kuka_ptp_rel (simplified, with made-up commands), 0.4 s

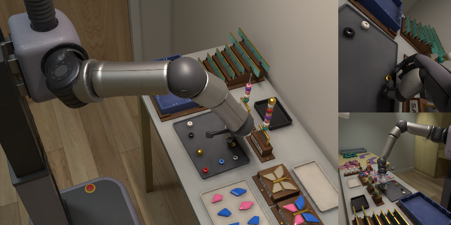R joints 113 33 7 84 35 -33 -124, 503 -221 16, 0 0 -100, 42 91 0, 11, tips 15 23 90, 14 57 92, 6 36 62, -8 34 55. Torso joints 811. Base. Camera -2 -937 1088, 26 61 -75, 92 -39 0

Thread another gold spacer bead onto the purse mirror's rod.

PTP_REL {A1 -2.11, A2 -0.01, A3 0.97, A4 -1.48, A5 0.04, A6 -0.06, A7 -0.32}
GRIP(10.9)
